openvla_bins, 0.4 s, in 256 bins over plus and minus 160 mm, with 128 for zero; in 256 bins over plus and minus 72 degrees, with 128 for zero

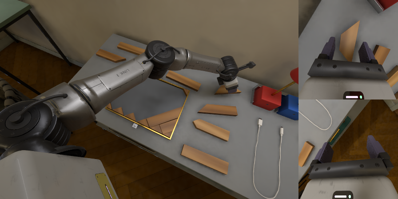R 427 430 327, 44 21 88, 42 81 -40, 94. L 428 -78 702, 54 34 77, 7 89 -45, 66. Base. Head 56 63. Camera 651, 0 -45 -89

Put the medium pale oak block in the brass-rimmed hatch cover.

128 128 128 128 128 128 255 136 135 143 128 128 128 179 128 128 128 128 128
